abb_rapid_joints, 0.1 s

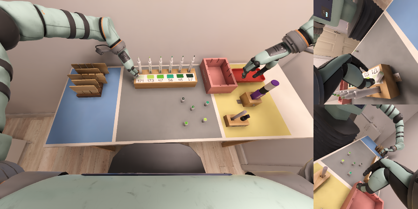R joints 70 96 -67 103 -69 85 81, 405 -340 208, -6 -3 -100, -1 100 -3, 14, tips 13 20 104, 13 58 105, 5 36 62. L joints 100 44 -114 72 -41 74 20, 516 106 100, 21 -26 -94, 85 53 4, 15, tips 13 -20 104, 12 -59 105, 6 -36 62. Torso joints 248. Base. Head 0 57. Camera 123 -1 552, 43 0 -90, 0 -100 0
T_ROB_R: MoveAbsJ [70.1,96.1,-67.4,103.3,-69.5,85.1,81.1], vmax, fine, tool0;
T_ROB_R: g_MoveTo 14.3;
T_ROB_R: Set_thumb [12.9,20.3,104.2];
T_ROB_R: Set_index [13.2,58.3,105.2];
T_ROB_R: Set_middle [5.4,36.2,62.4];
T_ROB_L: MoveAbsJ [99.7,43.9,-113.7,71.9,-41.3,73.7,20.3], vmax, fine, tool0;
T_ROB_L: g_MoveTo 14.5;
T_ROB_L: Set_thumb [12.8,-20.5,104.4];
T_ROB_L: Set_index [12.5,-58.9,105.4];
T_ROB_L: Set_middle [5.5,-36.3,62.0];
Set_torso [247.6];
Set_base [0.0,0.0,0.0];
Set_head [0.0,57.2];

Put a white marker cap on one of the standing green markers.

T_ROB_R: MoveAbsJ [70.1,96.0,-67.4,103.3,-69.5,85.1,81.0], vmax, fine, tool0;
T_ROB_R: g_MoveTo 14.8;
T_ROB_R: Set_thumb [13.2,20.9,104.3];
T_ROB_R: Set_index [13.2,58.4,105.2];
T_ROB_L: MoveAbsJ [98.1,40.9,-115.4,68.5,-40.0,73.9,18.8], vmax, fine, tool0;
T_ROB_L: g_MoveTo 14.3;
T_ROB_L: Set_thumb [13.0,-21.1,104.4];
T_ROB_L: Set_index [12.3,-59.0,105.4];
T_ROB_L: Set_middle [5.5,-36.4,62.1];
Set_base [0.0,0.1,0.0];
